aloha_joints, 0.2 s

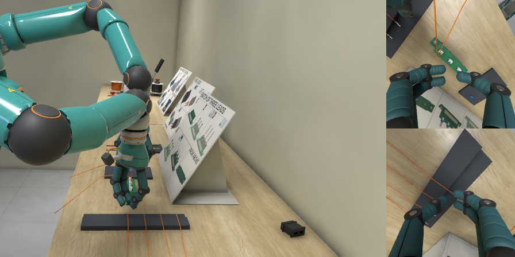R joints 71 49 -55 102 72 -95 -67, 468 -154 51, 0 0 -100, -65 76 0, 10, tips 0 -14 145, 12 13 146, -12 13 146. L joints 125 29 -117 87 119 -55 21, 478 -1 92, -1 0 -100, -68 73 1, 18, tips 0 19 130, 12 -16 131, -12 -16 131. Torso joints 452. Base. Camera 421 -1020 435, 21 95 -22, 98 -19 9
[2.180, 0.513, -2.036, 1.523, 2.074, -0.952, 0.360, 0.14, 0.000, 0.019, 0.130, 0.012, -0.016, 0.131, -0.012, -0.016, 0.131, 1.244, 0.862, -0.964, 1.788, 1.258, -1.651, -1.177, 0.08, 0.000, -0.014, 0.145, 0.012, 0.013, 0.146, -0.012, 0.013, 0.146, 0.452, 0.000, 0.000, 0.000]

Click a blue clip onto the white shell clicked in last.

[2.132, 0.630, -2.031, 1.629, 1.983, -0.939, 0.009, 0.13, 0.000, 0.017, 0.129, 0.012, -0.017, 0.131, -0.012, -0.016, 0.131, 1.246, 0.865, -0.962, 1.793, 1.259, -1.653, -1.175, 0.08, 0.000, -0.014, 0.145, 0.012, 0.012, 0.146, -0.012, 0.013, 0.146, 0.451, 0.000, 0.000, 0.000]
